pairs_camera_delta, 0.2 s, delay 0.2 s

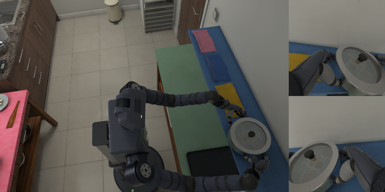R 584 310 1051, 6 -32 94, 100 0 -6, 82, tips 2 0 123, 17 100 124, 4 94 125, -13 88 121, -28 91 109. L 541 152 1135, 31 93 20, -93 34 -14, 78, tips 9 -6 124, 15 -102 123, 2 -96 125, -13 -92 122, -27 -93 108. Base. Camera 2378, -6 -50 -86

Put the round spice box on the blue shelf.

R: position x=+25 y=+4 z=-4 rotation rx=+0.7 ry=+0.2 rz=-0.8 grip=-15 thumb thumb_x=+14 thumb_y=+8 thumb_z=+3 index index_x=+5 index_y=-9 index_z=+2 middle middle_x=+1 middle_y=-3 middle_z=+0 ring ring_x=+0 ring_y=+0 ring_z=+0 little little_x=+0 little_y=+0 little_z=+0 | L: position x=+23 y=+24 z=-15 rotation rx=-0.6 ry=+1.5 rz=+1.5 grip=-16 thumb thumb_x=+6 thumb_y=-10 thumb_z=+0 index index_x=+5 index_y=+15 index_z=+3 middle middle_x=+1 middle_y=+7 middle_z=+0 ring ring_x=+0 ring_y=+0 ring_z=+0 little little_x=+0 little_y=-1 little_z=+0 | base forward=+0 left=+0 turn_left=+0.0
